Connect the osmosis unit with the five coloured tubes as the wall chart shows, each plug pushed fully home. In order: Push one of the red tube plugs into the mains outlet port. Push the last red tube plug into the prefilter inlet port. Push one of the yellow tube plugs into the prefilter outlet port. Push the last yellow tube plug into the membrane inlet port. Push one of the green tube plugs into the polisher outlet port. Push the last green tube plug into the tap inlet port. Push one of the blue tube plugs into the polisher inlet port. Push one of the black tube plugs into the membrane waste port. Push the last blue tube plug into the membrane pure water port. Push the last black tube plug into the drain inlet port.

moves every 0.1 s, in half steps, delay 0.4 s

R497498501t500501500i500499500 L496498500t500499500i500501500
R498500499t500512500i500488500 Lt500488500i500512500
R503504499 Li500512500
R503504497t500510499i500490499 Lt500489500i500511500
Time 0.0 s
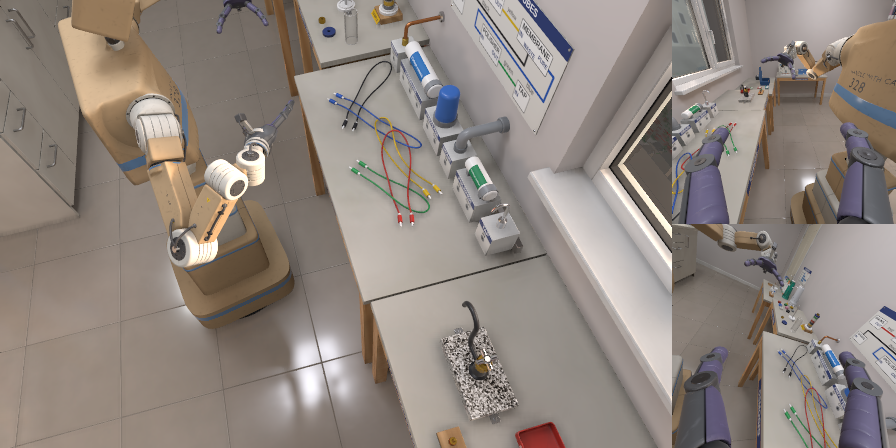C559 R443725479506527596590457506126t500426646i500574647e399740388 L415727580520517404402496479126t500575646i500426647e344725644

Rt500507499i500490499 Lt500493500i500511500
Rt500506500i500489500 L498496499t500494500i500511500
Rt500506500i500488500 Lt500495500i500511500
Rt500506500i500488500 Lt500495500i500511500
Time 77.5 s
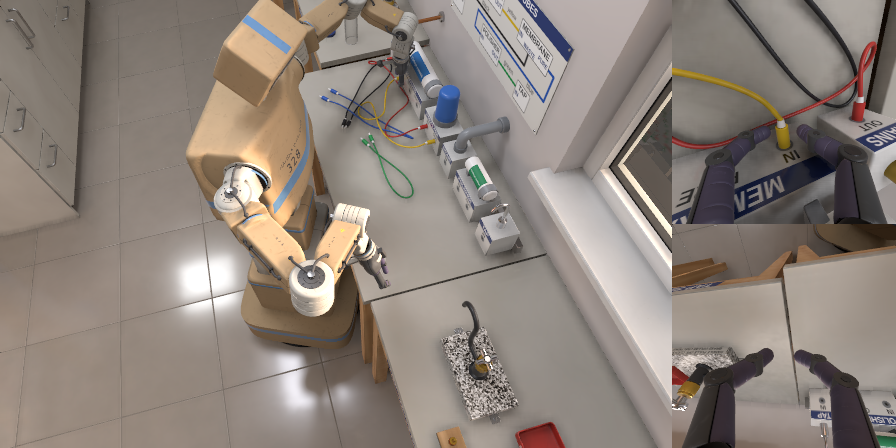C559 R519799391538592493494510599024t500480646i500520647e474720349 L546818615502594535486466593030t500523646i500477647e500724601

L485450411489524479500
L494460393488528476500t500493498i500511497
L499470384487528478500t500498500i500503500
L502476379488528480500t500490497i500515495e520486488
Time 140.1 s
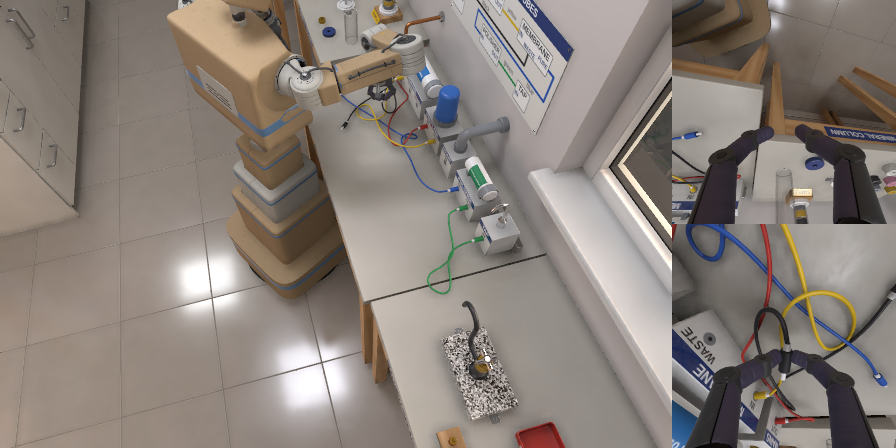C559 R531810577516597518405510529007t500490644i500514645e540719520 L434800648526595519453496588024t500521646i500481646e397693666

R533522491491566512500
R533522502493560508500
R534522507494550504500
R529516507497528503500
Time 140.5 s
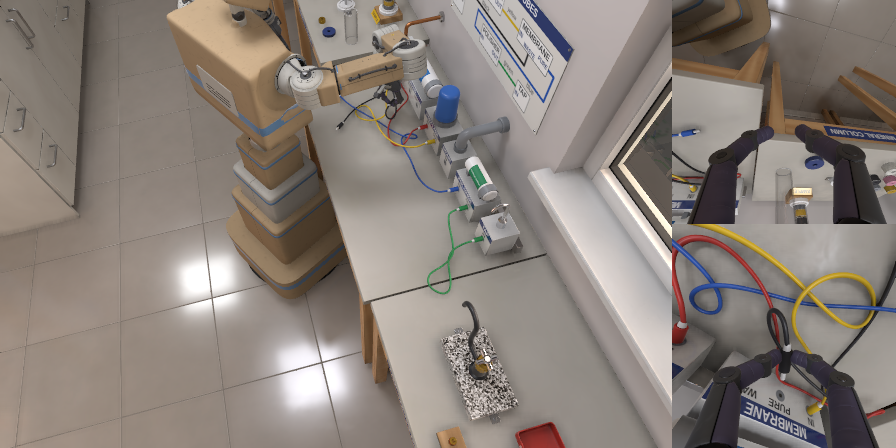C559 R539812572512599509431502572007t500490644i500514645e541721519 L434800648526595519453496588024t500521646i500481646e398693666

R524508505500510500500
R518500503
R508498501
R502498501
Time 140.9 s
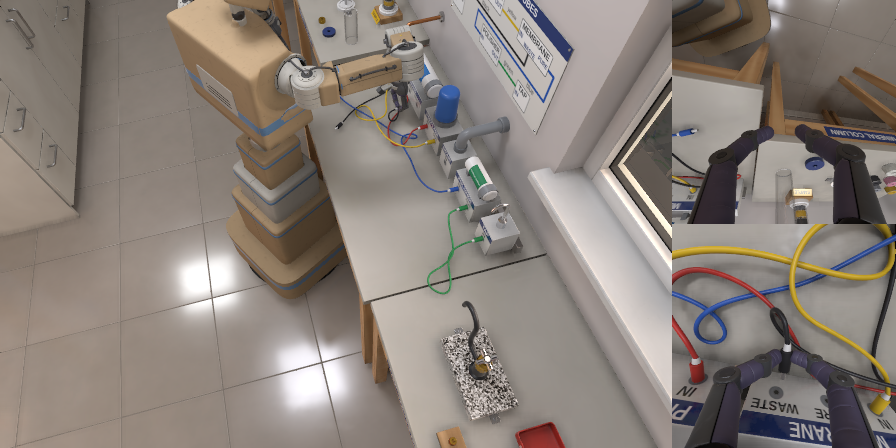C559 R546818572508600500465502594007t500490644i500514645e539725524 L434800648526595519453496588024t500521646i500481646e398693666

hold
hold
hold
hold
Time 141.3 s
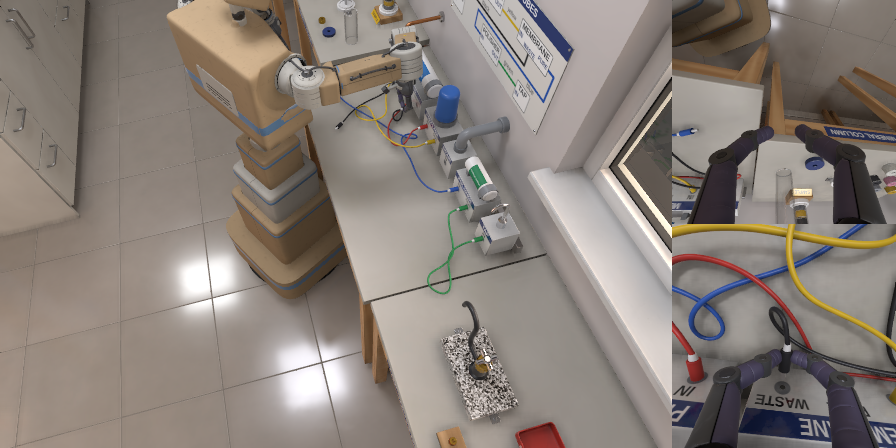C559 R550818573508600501467502594007t500490644i500514645e539726525 L434800648526595519453496588024t500521646i500481646e398693666

hold
hold
hold
R496496499t500530481i500453464
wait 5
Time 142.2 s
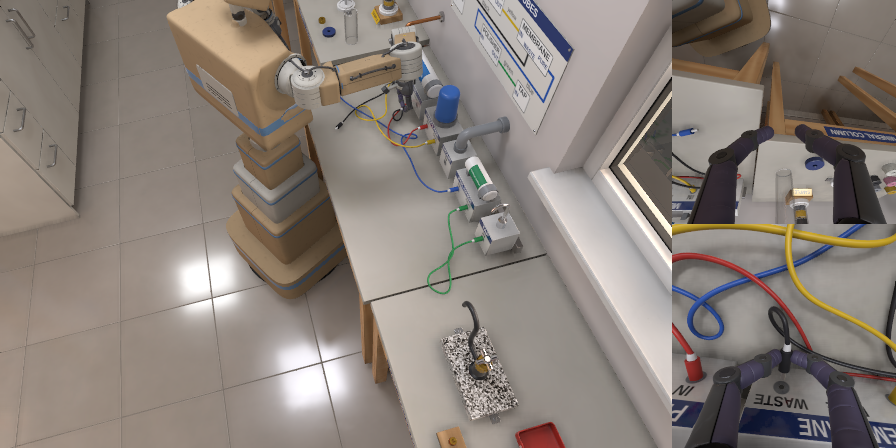C559 R549818573508600501467502594007t500490644i500514645e539726525 L434800648526595519453496588024t500521646i500481646e398693666

hold
R508496501499502502500
R516496504499504502500
R518496505500504500500
R514496503
R508498501
R504498500
R503498499
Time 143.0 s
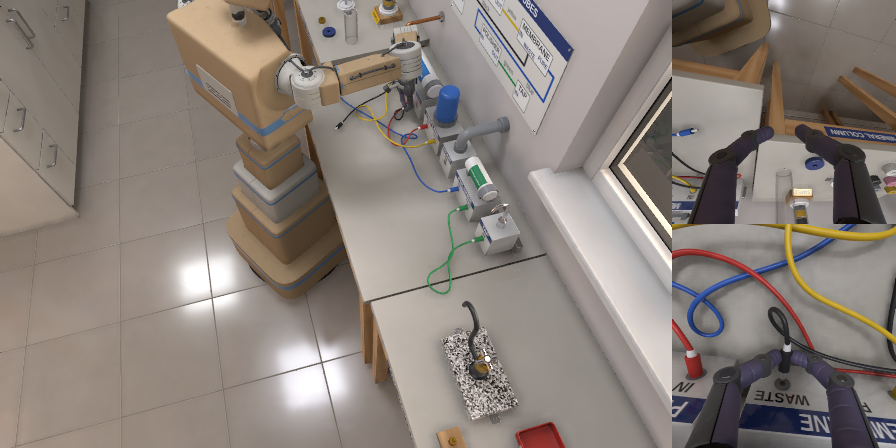C559 R552818574507600500468502595007t500490644i500514645e539726526 L434800648526595519453496588024t500521646i500481646e398693666

hold
hold
R506498500
R513498501
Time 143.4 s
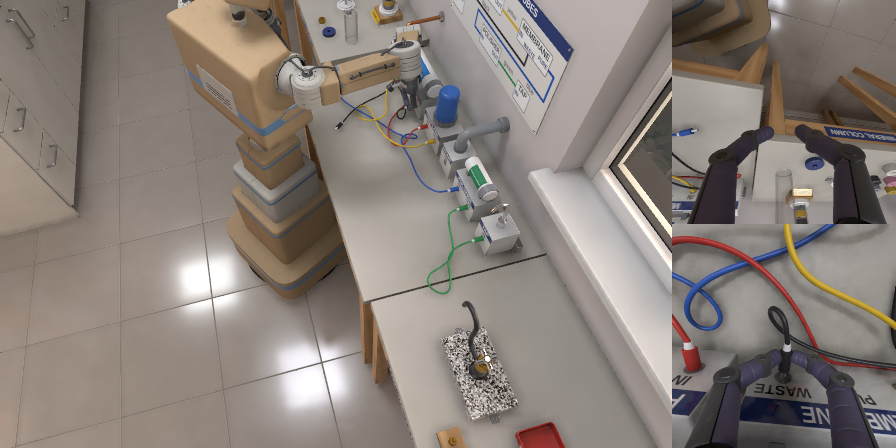C559 R554818575507600500469502595007t500490644i500514645e538726527 L434800648526595519453496588024t500521646i500481646e398693666

R515496501
R516496502
R518496503
R521496502
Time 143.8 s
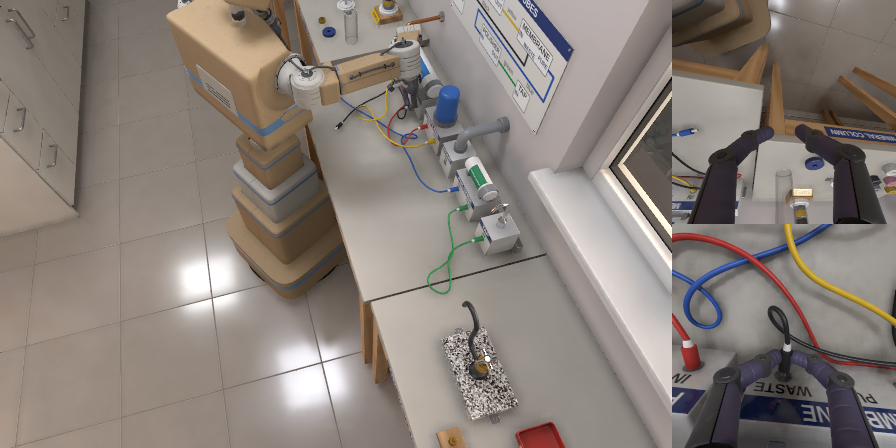C559 R554818575507600500469502595007t500490644i500514645e538726528 L434800648526595519453496588024t500521646i500481646e398693666

R523496502t500531479i500454466
R516498502
hold
hold
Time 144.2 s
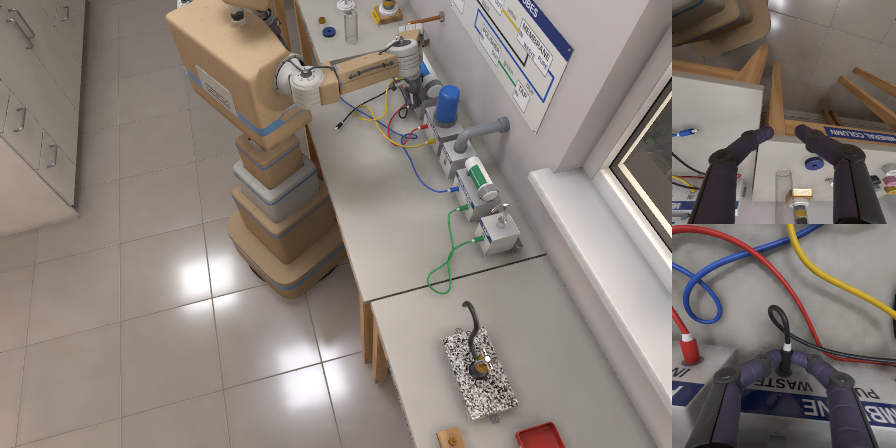C559 R557818575507600500468502595007t500490644i500514645e537726529 L434800648526595519453496588024t500521646i500481646e398693666

hold
R511498500
R504498500
R499498497
R495498496
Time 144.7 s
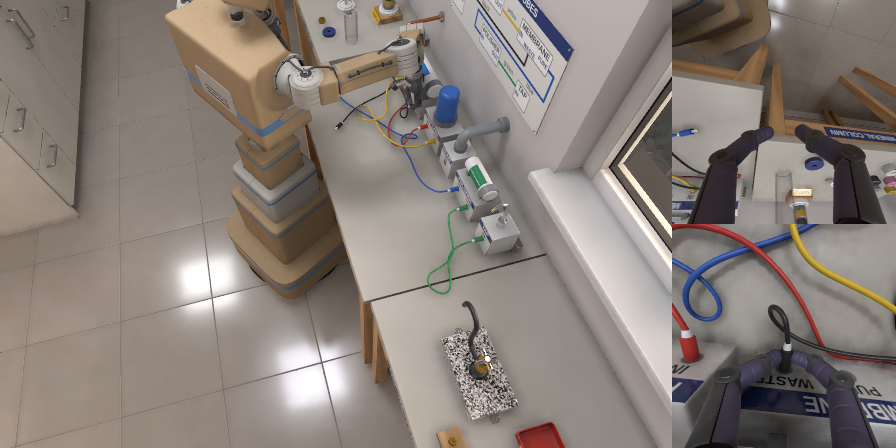C559 R557818576506600500468502595007t500491644i500514645e537727530 L434800648526595518453496588024t500521646i500481646e398693667

R495498496
R495498496
hold
R494498498
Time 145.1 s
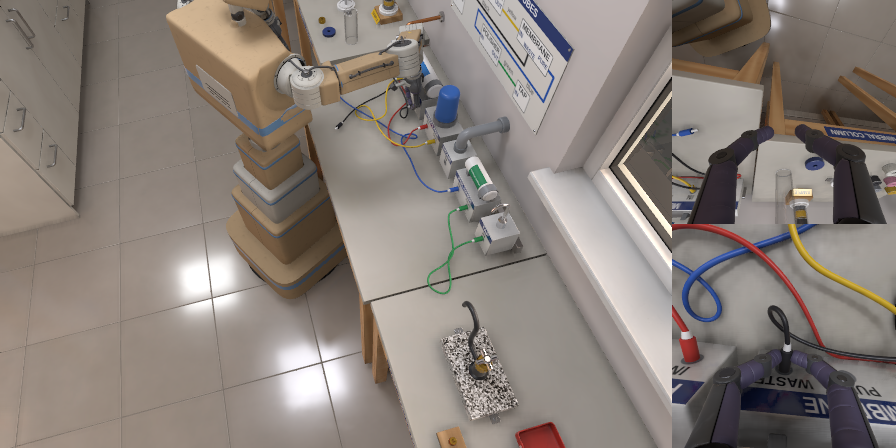C559 R557818575507600500469502595007t500490644i500514645e538726529 L435800648526595518453496588024t500521646i500481646e398693667

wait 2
Rt500517491i500473486
R497500497t500499500i500499500
Rt500498500i500502500
R497496497t500496500i500504500
R491486496t500491500i500507500
R482472495501498498500t500489501i500508501
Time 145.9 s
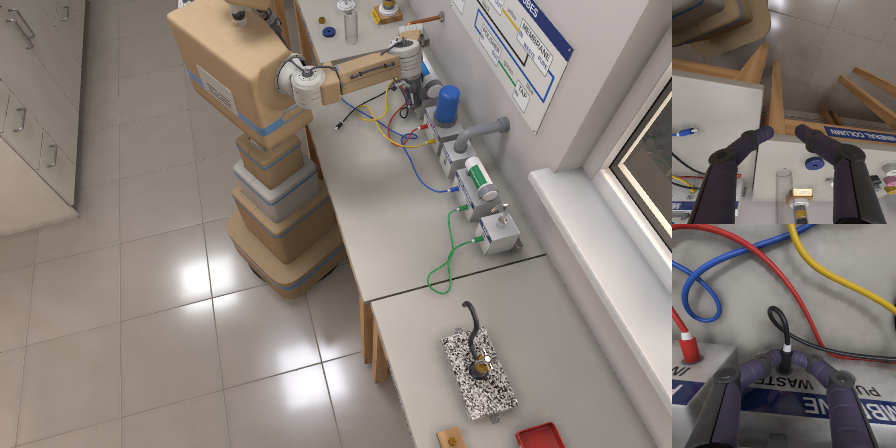C559 R556818575508600500469502595008t500490644i500514645e538726528 L434800648526595519453496588024t500521646i500481646e398693666

R467458498506488496500t500492501i500505501e508470479 Le497502501
R450450502511474494500i500501501
R434456511515456489500
R426468521516444485500t500502500i500496500
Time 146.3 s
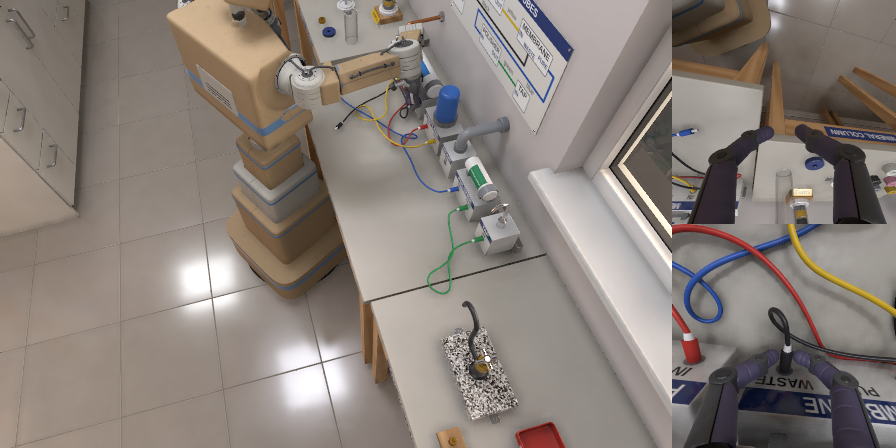C559 R555817575508600500469502595021t500483645i500520646e538725527 L434800648526595519453496588024t500521646i500481646e398693666

R421482528515438482500t500507499i500489497
R420492529513438482500t500502501i500498500
R417498532510436480500t500507498i500487496
R416500534503438480500t500498501i500503501e483498551
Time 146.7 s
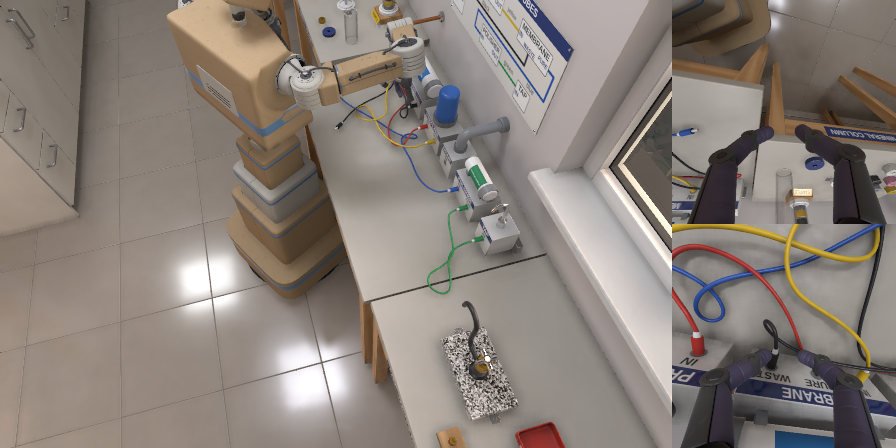C559 R544808577514598512446497584029t500477646i500523647e540719520 L434800648526595519453496588024t500521646i500481646e398693666

R413502537496436481500i500504501e474496569
R415506536491436484500e468498573
R417510537487434489500e462496571
R420512536483436494500e459500568
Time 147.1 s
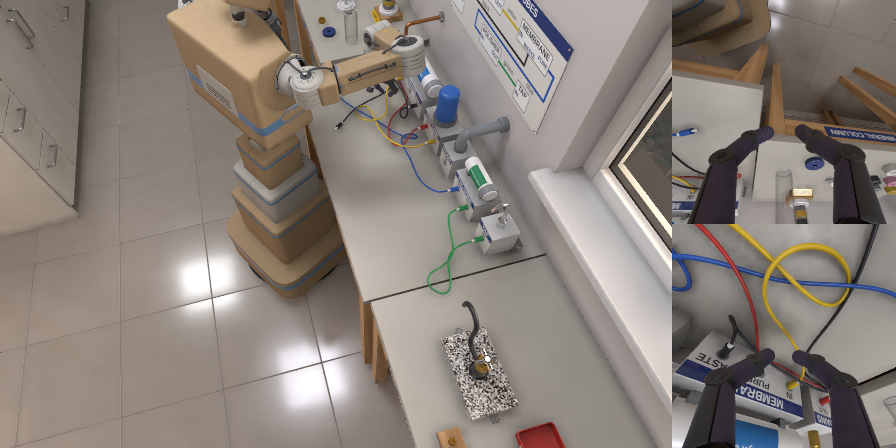C559 R528807585519594527414503551014t500483645i500514645e538719526 L434800648526595519453496588024t500521646i500481646e398693666

R421516534479438498500
R424518535478436502500
R430524533476438506500
R437526530478442507500
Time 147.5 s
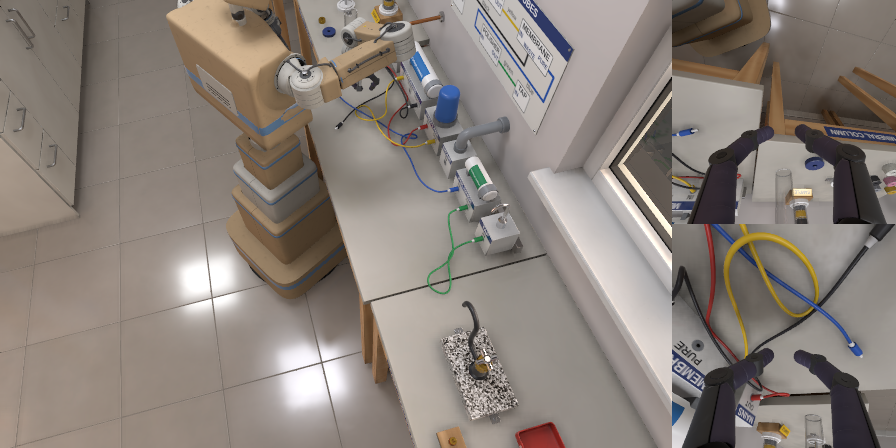C559 R510809594515595528401515504023t500480646i500520646e530718542 L434800648526595519453496588024t500521646i500481646e397693666

R448526523484454509500
R461524517488466508500
R476518508494482504500
R486510503
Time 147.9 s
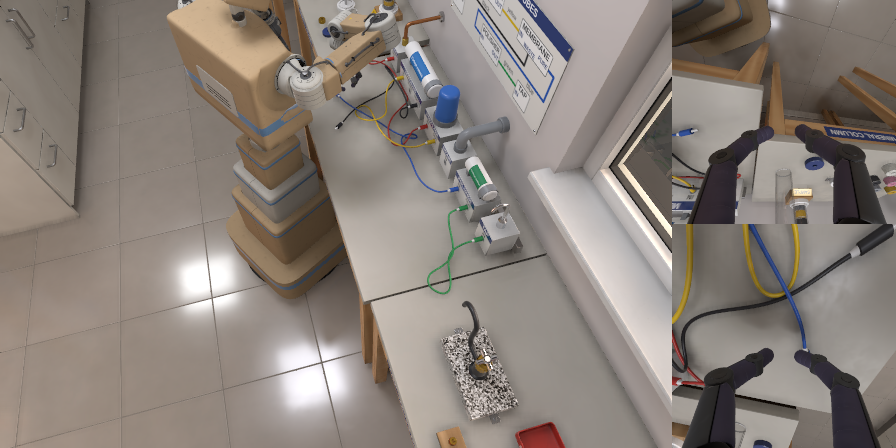C559 R494814601503599515410509457024t500480646i500520646e520721555 L434800648526595519453496588024t500521646i500481646e398693666

R494504500
hold
hold
hold
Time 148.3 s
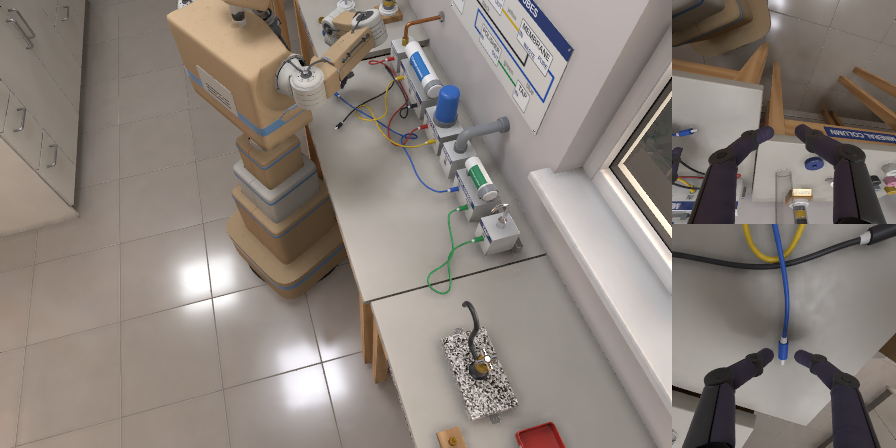C559 R486819605496600507421501439024t500480646i500520646e514724560 L434800648526595518453496588024t500521646i500481646e398693666

hold
hold
R501496496
hold
R501498496
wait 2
R502510501500502500500
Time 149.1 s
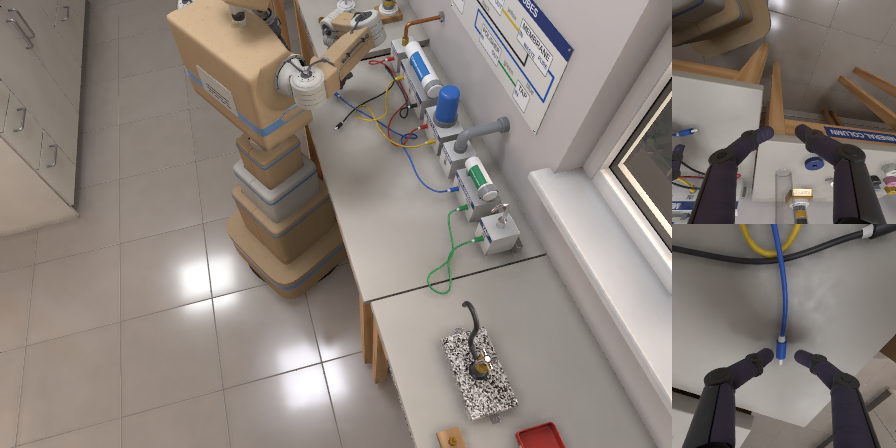C559 R486820605496600507421501439024t500480646i500520646e514724560 L434800648526595518453496588024t500521646i500481646e398693666

R503522503498502499500
R501528503498502499500
R500528500
R501524498
R501516498
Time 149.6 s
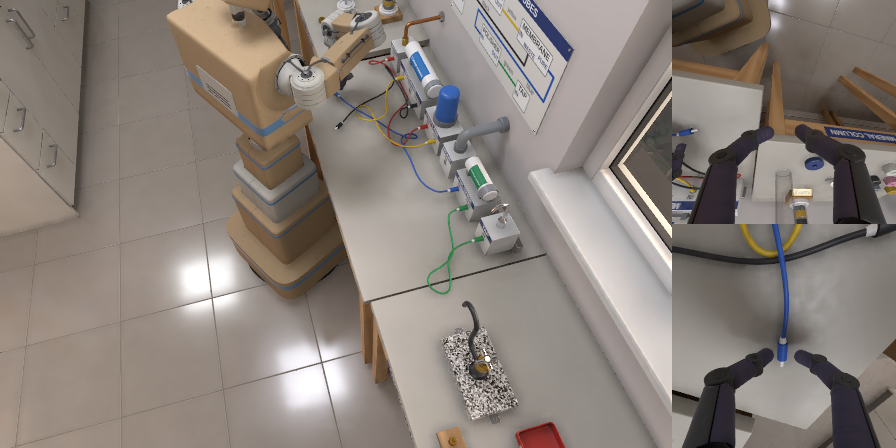C559 R487822605497600506420501440024t500480646i500520646e513726561 L434800648526595518453496588024t500521646i500481646e398693666

R499508497
R497508497t500504500i500496500
hold
hold
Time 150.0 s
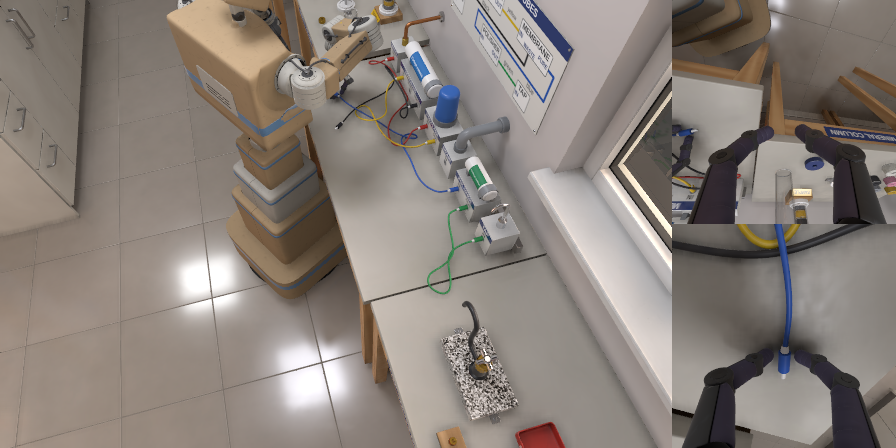C559 R487827606497600506420501440023t500481646i500520646e512729562 L434800648526595518453496588024t500521646i500481646e398693666

R498508495t500504500i500496500
Ri500497501
Rt500504501i500497501
Rt500504500i500496500
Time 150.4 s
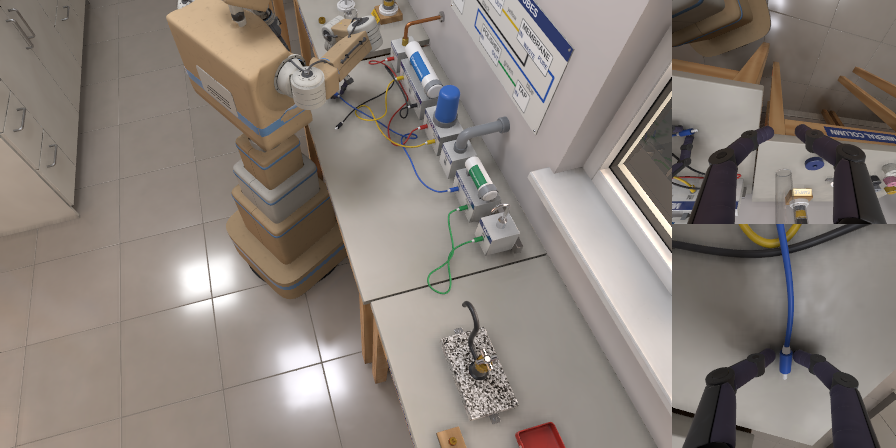C559 R487827606497600506420502440018t500483646i500517646e512730562 L434800648526595518453496588024t500521646i500481646e398693666

Rt500505500i500496500
R496510494499500502500t500506500i500498500
Rt500508497i500490496
Rt500521489i500471484
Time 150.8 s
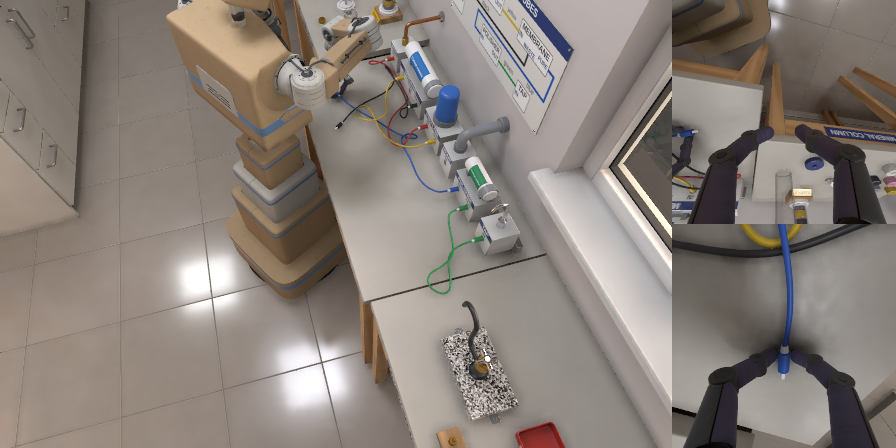C559 R487827606498600507420502440014t500484646i500515646e512729562 L434800648526595518453496588024t500521646i500481646e398693666

Rt500532479i500456468
Rt500533478i500454465
Rt500532479
Rt500531480
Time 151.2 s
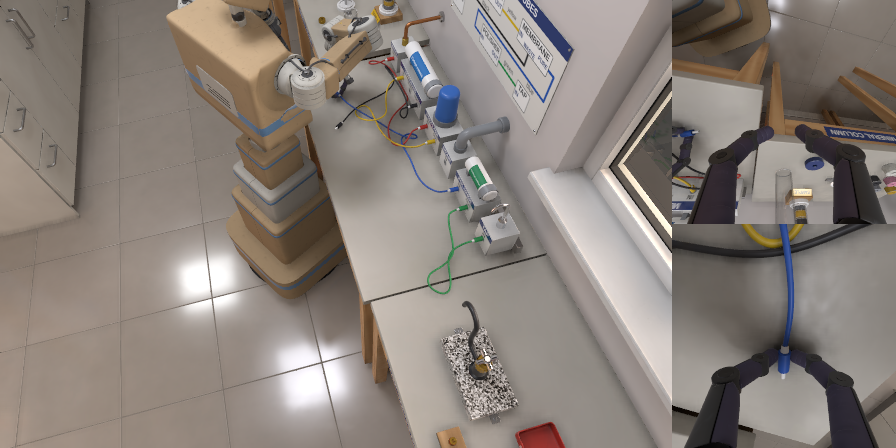C559 R487827606498600507420502441010t500487645i500513646e512730562 L434800648526595518453496588024t500521646i500481646e398693666

hold
hold
R501490492
R508472490502504501500
R519450490510522497500e528466483
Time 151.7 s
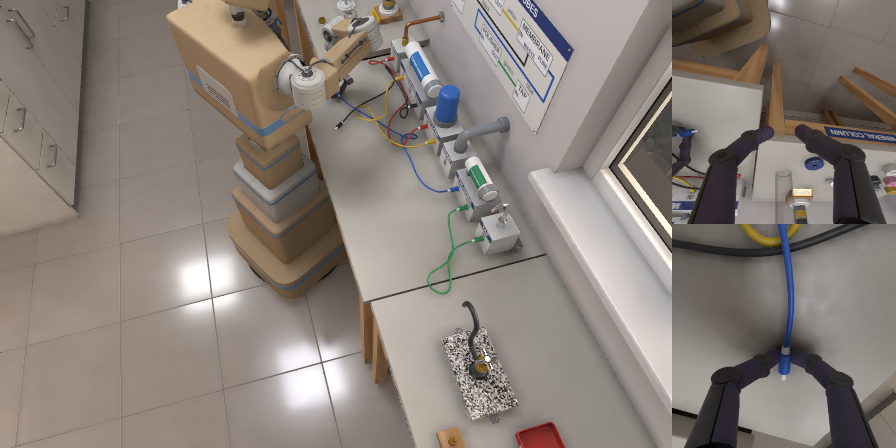C559 R487828606497600506420502441008t500489644i500513645e512730562 L434800648526595518453496588024t500521646i500481646e398693666

R527438485515540493500
R535438481521554495500
R542446480527562497500
R554458478525568501500
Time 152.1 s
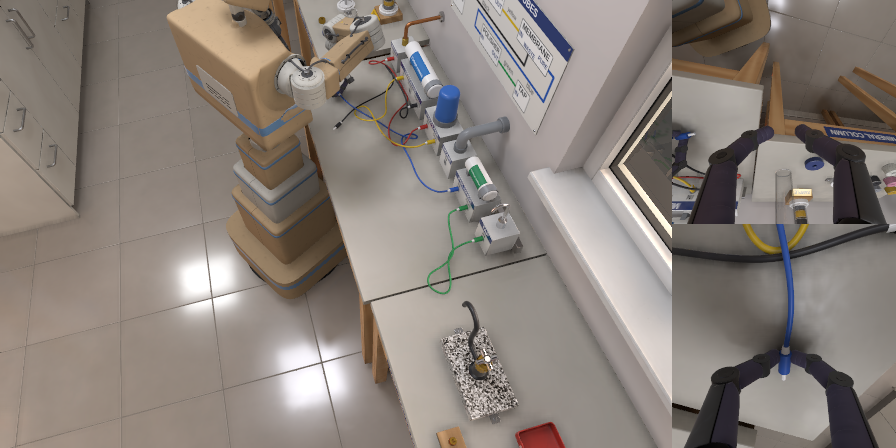C559 R489822605499600509416504446008t500489644i500513645e515726559 L434800648526595518453496588024t500521646i500481646e397693666

R563470475524570505500
R570482473522570509500e544500442
R573490472518568513500
R573496472513568516500
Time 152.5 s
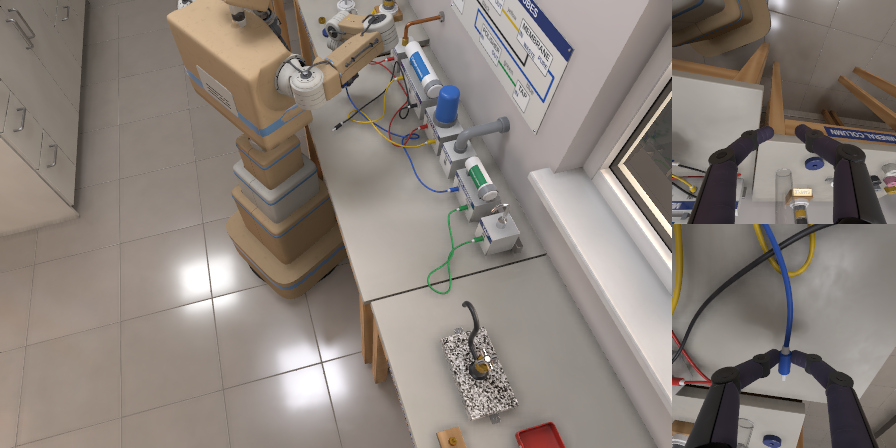C559 R498811602509596526401512489008t500489644i500513645e525721549 L434800648526595518453496588024t500521646i500481646e397693666

R575502473507570520500
R574506475500568522500
R572510478496568522500
R571516482492568521500
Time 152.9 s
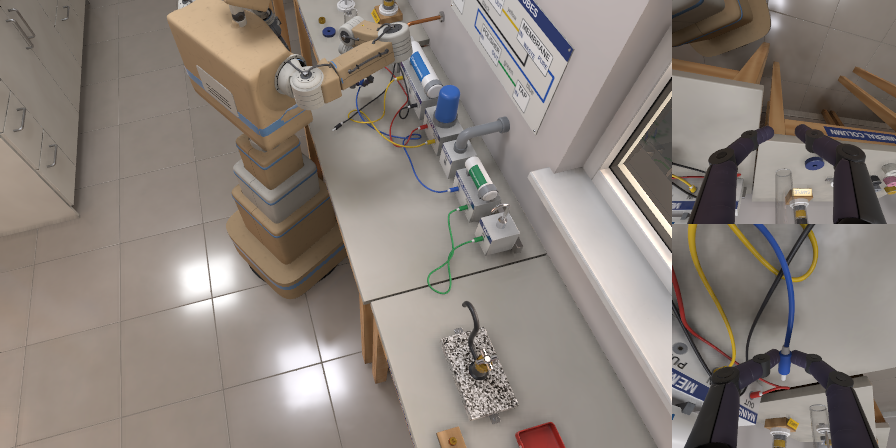C559 R514809596516593533408501540008t500489644i500513645e534722536 L434800648526595518453496588024t500521646i500481646e397693666

R566522489488566519500e496514511
R560530499487560517500e487516529
R553534507487550512500e478522545
R541524509492530505500e480516535
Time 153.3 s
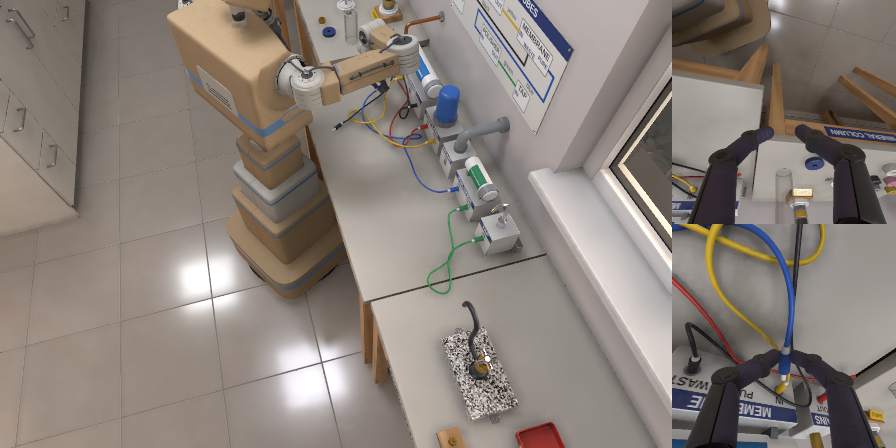C559 R530812592515596523441490580008t500489644i500513645e537725529 L434800648526595519453496588024t500521646i500481646e397693666

R531512508
R518502503
R509498499
R503496499502500501500
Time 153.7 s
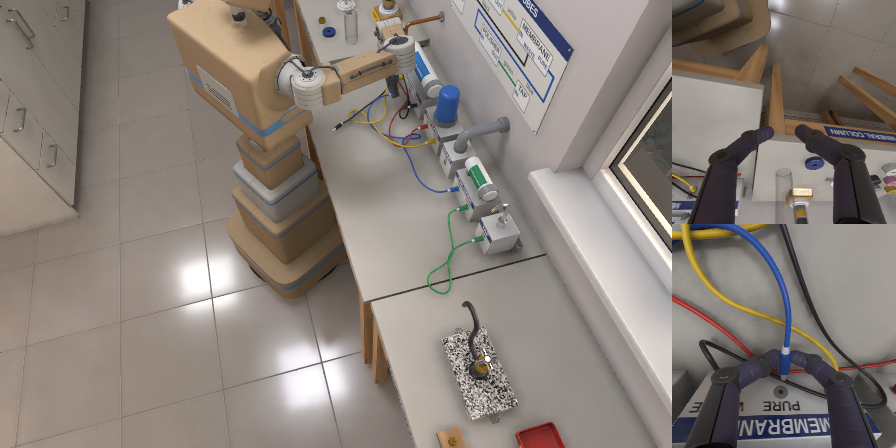C559 R542818592511599510475493596008t500489644i500513645e534728536 L434800648526595519453496588024t500521646i500481646e397693666

hold
Rt500530481i500454465
hold
hold
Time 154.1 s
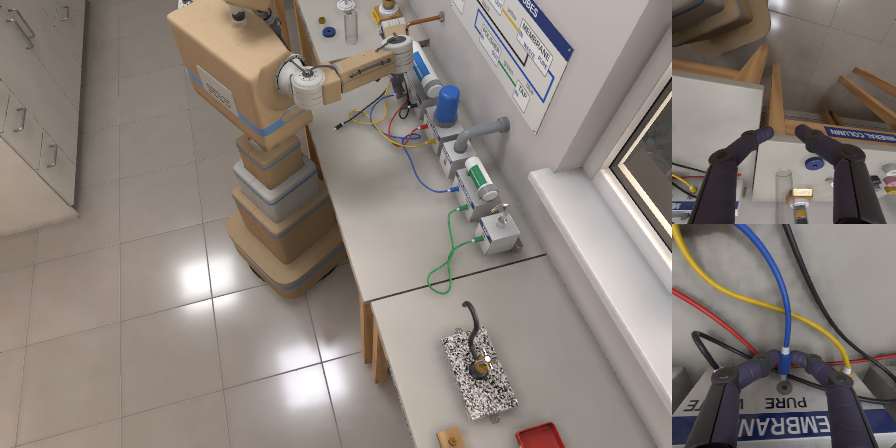C559 R544819593511599510475493597008t500489644i500513645e534729536 L434800648526595519453496588024t500521646i500481646e398693666

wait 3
R496498499
hold
hold
R499496497
R501496498
R506496500
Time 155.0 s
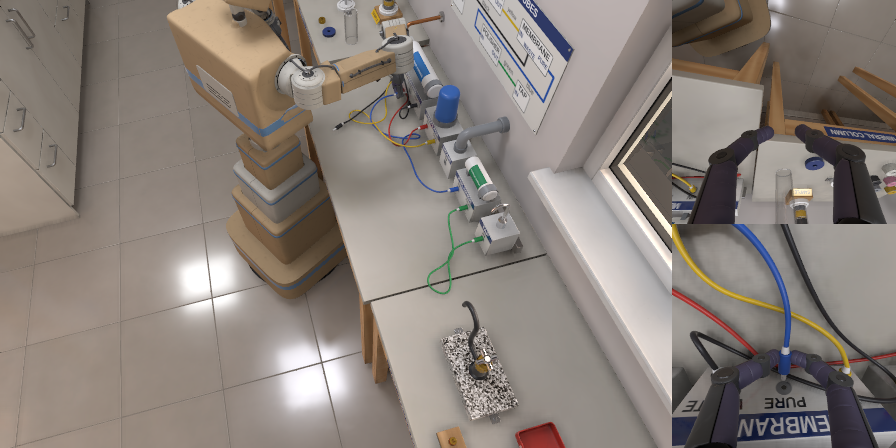C559 R544819593511599510475493597008t500489644i500513645e534729536 L434800648526595519453496588024t500521646i500481646e398693666

R514496503501500498500
R516496504
R514496503
R510498502
R506498500
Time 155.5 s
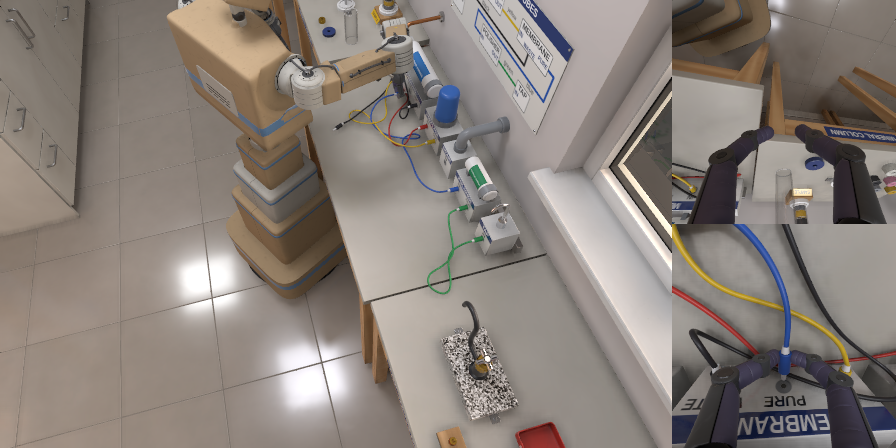C559 R545819593511599510475493597008t500489644i500513645e534729537 L434800648526595519453496588024t500521646i500481646e398693666

hold
hold
R505498498501500498500i500454464
R511498500501502498500
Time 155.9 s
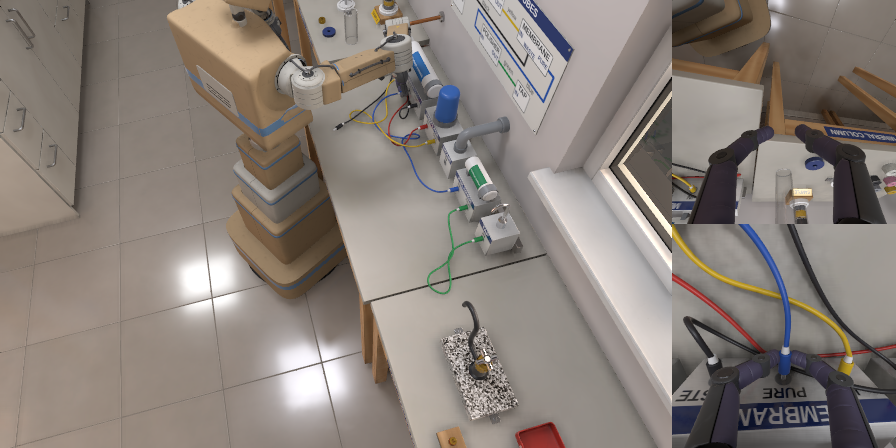C559 R548819594511599511475493597008t500489644i500513645e533729538 L434800648526595519453496588024t500521646i500481646e398693666

R517496500
R521496502
R521498502501500498500
R521496502
R523494500t500532479i500454466
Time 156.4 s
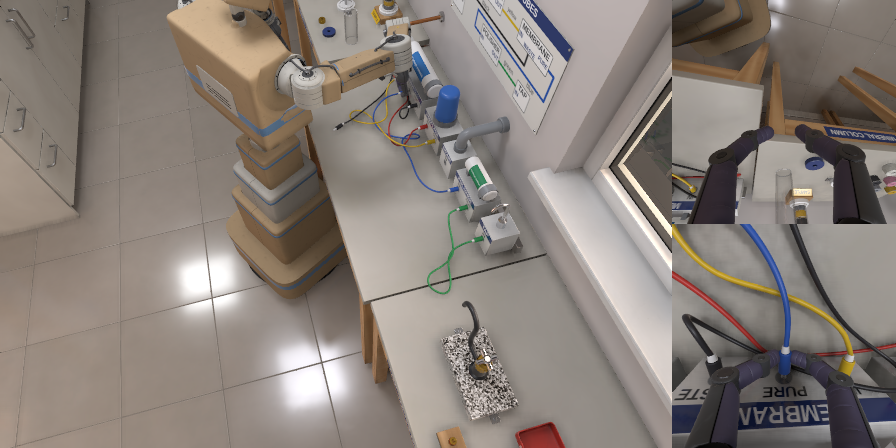C559 R549819595512599511475493597008t500489644i500513645e533729538 L434800648526595519453496588024t500521646i500481646e398693666

R523496500
R523496500
hold
hold
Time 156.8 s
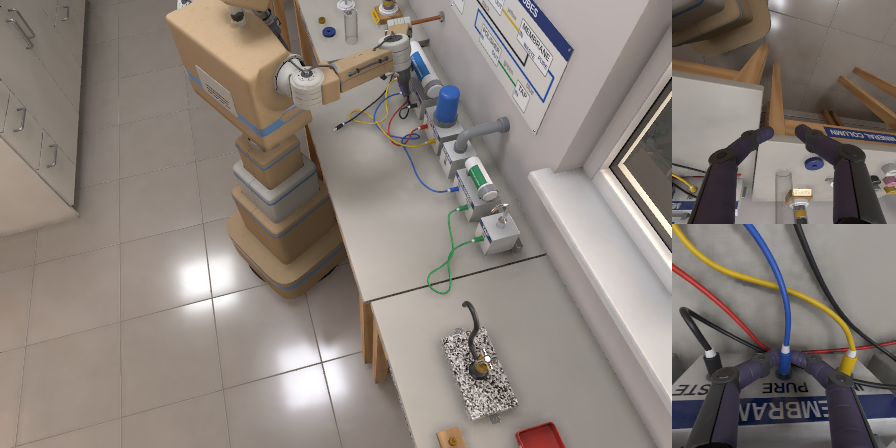C559 R551819595512599510475493596008t500489644i500513645e532729539 L434800648526595519453496588024t500521646i500481646e397693666

R515496499
hold
R509496499
R503498497
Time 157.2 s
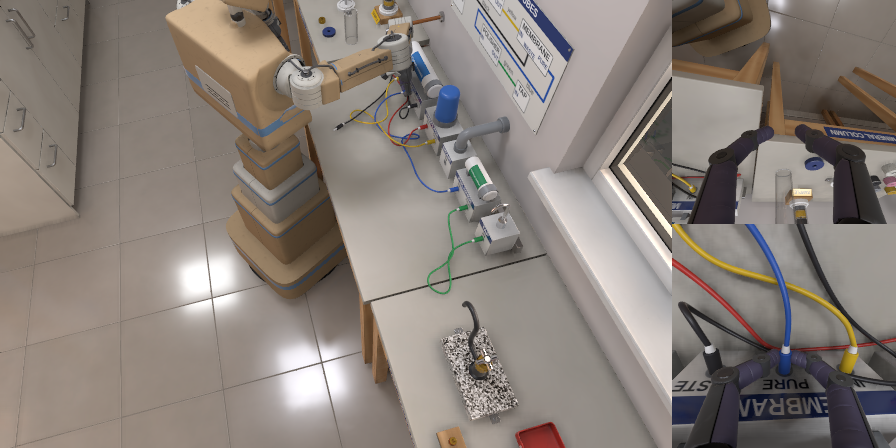C559 R552819595512599511475493596008t500489644i500513645e532729539 L434800648526595518453496588024t500521646i500481646e398693666

R499498497501502498500
R495498496
R495498496
R495498496
hold
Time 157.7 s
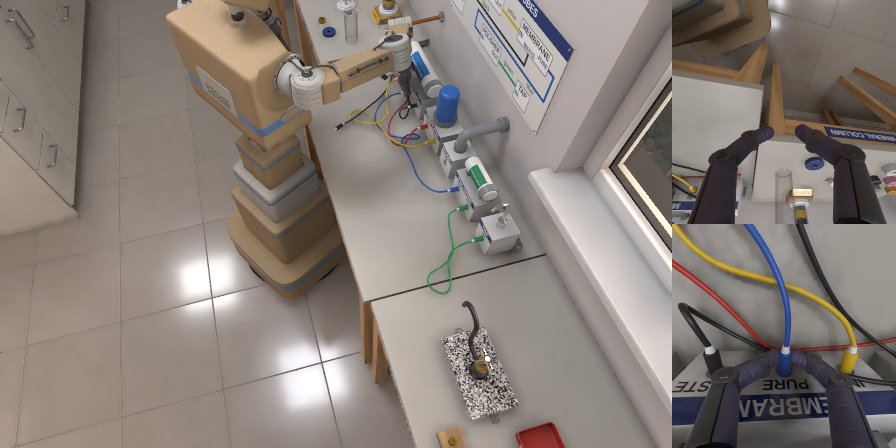C559 R551819595513599511475493597008t500489644i500513645e533729539 L434800648526595518453496588024t500521646i500481646e398693666

R494498498
hold
hold
Rt500517491i500473486
R497498497t500499500i500499500
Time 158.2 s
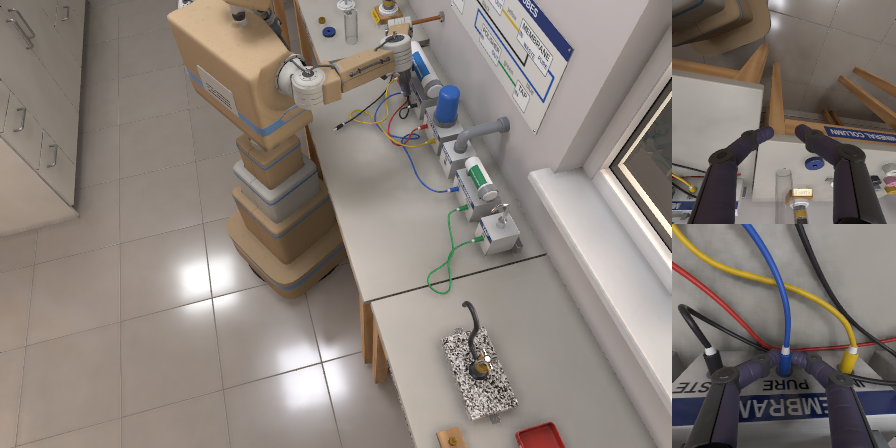C559 R551819595513599511476493597008t500489644i500513645e533729538 L434800648526595519453496588024t500521646i500481646e398693666

Rt500498500i500502500
R497496497t500496500i500504500
R491484496t500492500i500507500
R481470493500498500500t500491501i500508501
R472460489501482496500i500505501
R465458485500464494500t500497501
R462466481500448489500
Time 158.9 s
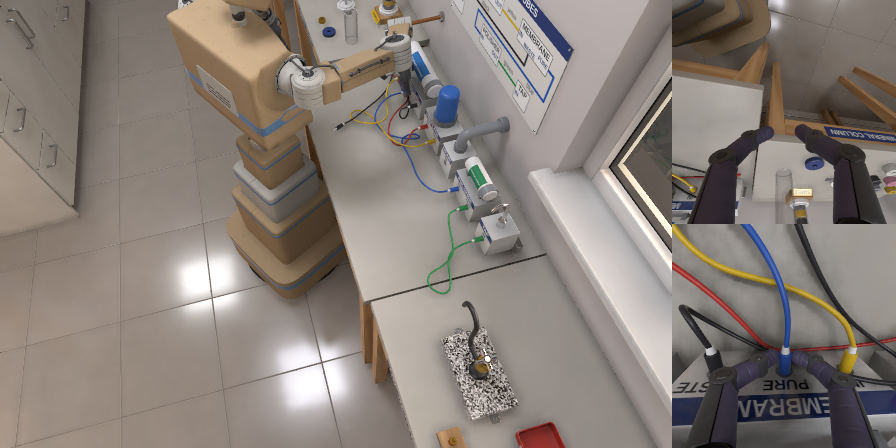C559 R551818595513599511476493597015t500485644i500517646e533729538 L434800648526595519453496588024t500521646i500481646e398693666

R460474481499436487500e512472475
R461480479499432487500t500506498i500490497e509476476
R459484478497432486500t500502500i500497500e509482478
R457490477496430483500t500509498i500487496e504482484
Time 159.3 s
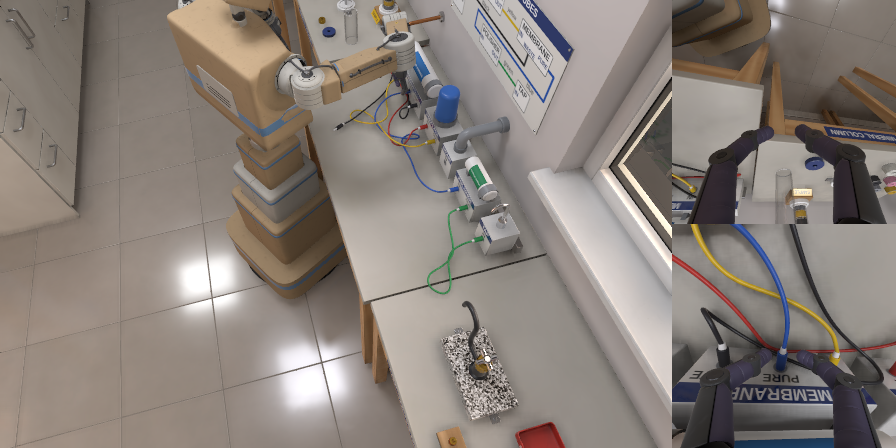C559 R545811593514598514458494590029t500477646i500523646e536723532 L434800648526595518453496588024t500521646i500481646e398693666

R457494477496430483500t500498501i500502501
R456498475494430483500t500498501i500504501
R456494475494430483500
R458498475491432484500i500503501
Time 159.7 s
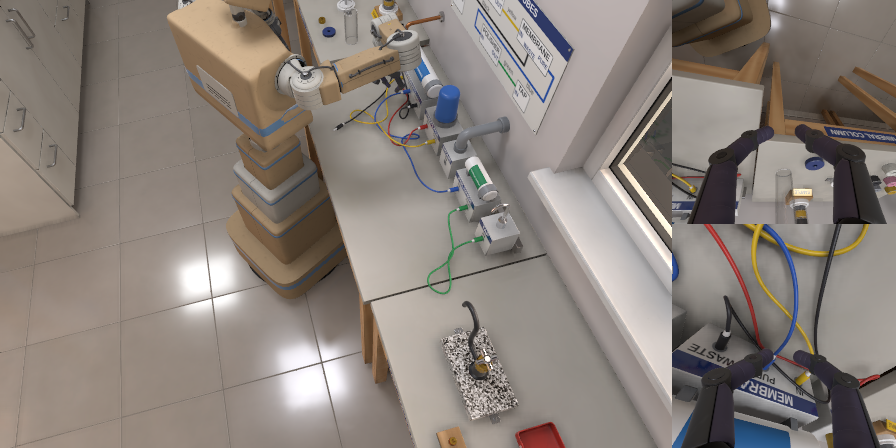C559 R537807589517596520419502558021t500480645i500518645e538718527 L434800648526595518453496588024t500521646i500481646e397693666

R457500477489432483500
R457502477489432485500
R458502475486432486500
R458502475486430486500e491488518
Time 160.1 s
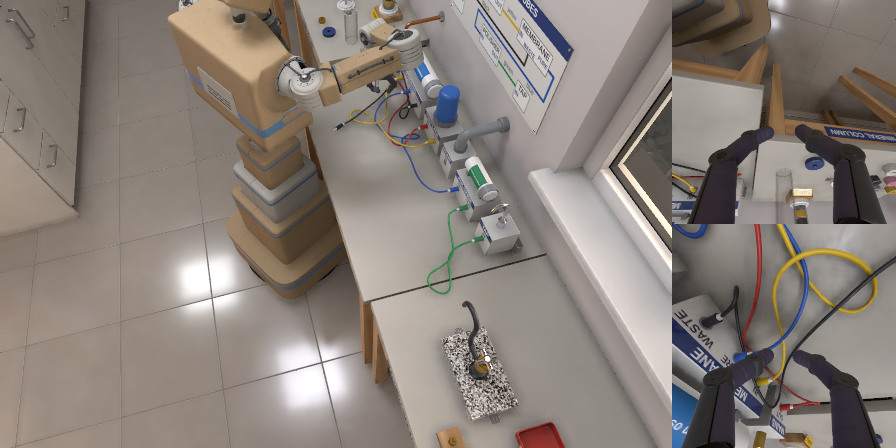C559 R528807585518595524402514516023t500480646i500519646e538717525 L434800648526595518453496588024t500521646i500481646e397693666

R459502478485430488500
R459504478485432490500
R457506477484432492500
R459506478484430492500
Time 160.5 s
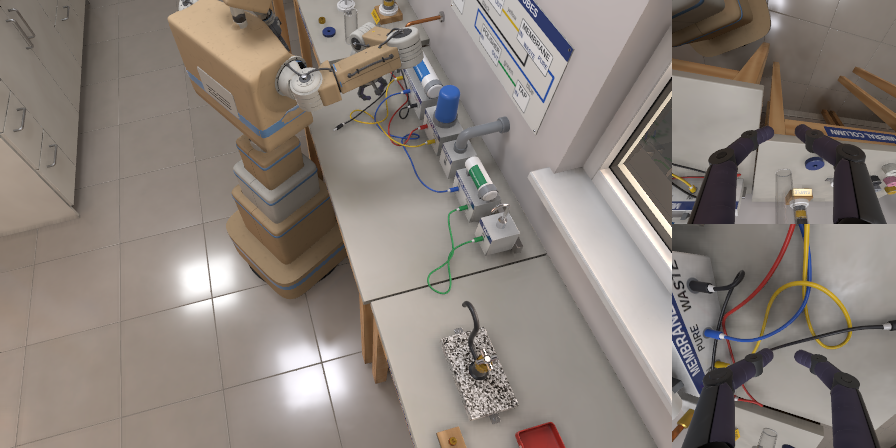C559 R519808579516596524413525458024t500479646i500520646e537714528 L434800648526595518453496588024t500521646i500481646e397693666

R461506479483432494500
R459508478482430497500
R461510479483430500500e490500520
R463510479484432502500
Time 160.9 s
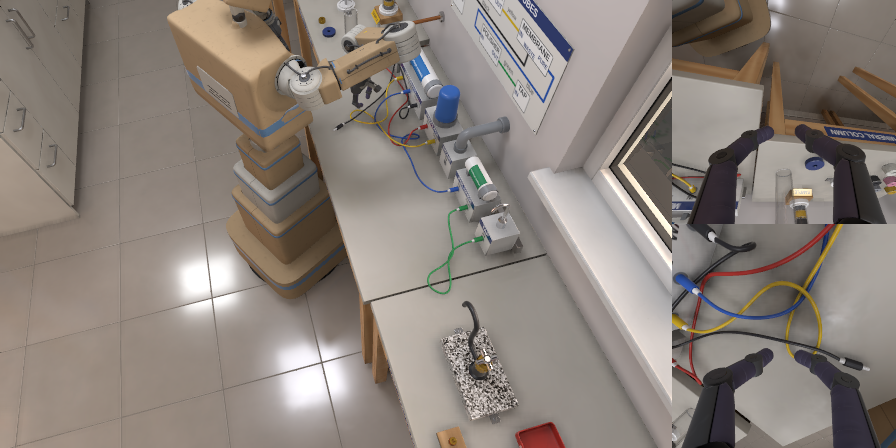C559 R511809576512597521442524422024t500479646i500520646e536714531 L434800648526595519453496588024t500521646i500481646e397693666

R463512479483430504500
R465516480485430507500
R466518483486432508500
R468520483490438509500
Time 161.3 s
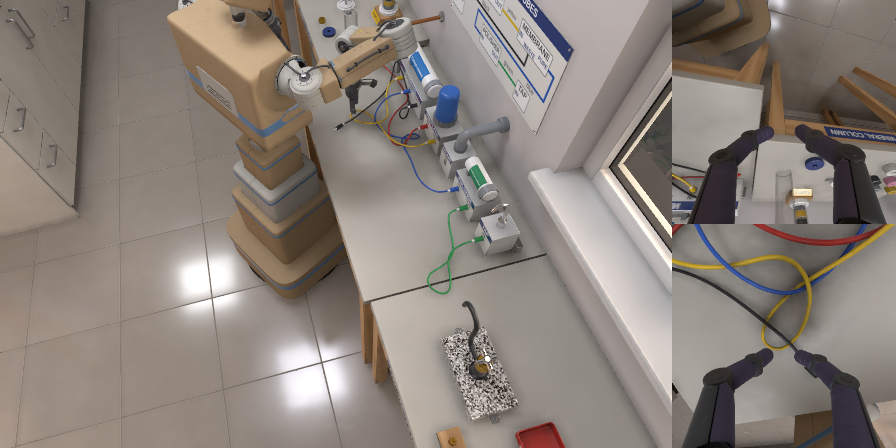C559 R501812571505599512496512401024t500479646i500520646e533714536 L434800648526595519453496588024t500521646i500481646e398693666

R470522484492446510500
R477516487493468506500
R486510491497490503500
R494504493
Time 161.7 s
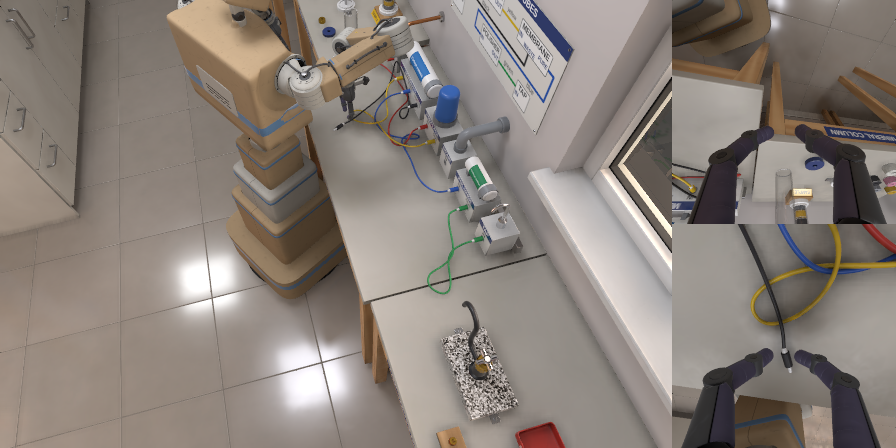C559 R494816567497600501545502411024t500479646i500520646e531717540 L434800648526595519453496588024t500521646i500481646e398693666

hold
hold
hold
hold
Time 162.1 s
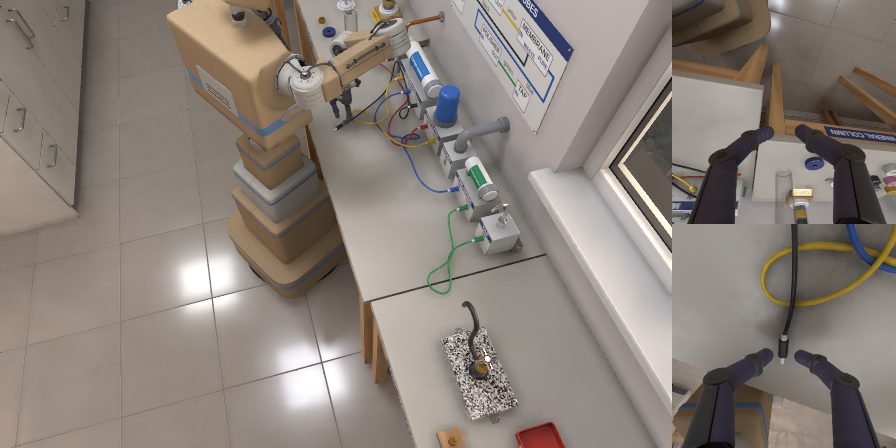C559 R489819565493600496562501422024t500479646i500520646e530720542 L434800648526595519453496588024t500521646i500481646e398693666

R498510499501502498500
R498524499503504499500
R498530499503504499500
R499528497e495520507
R499522497500502500500
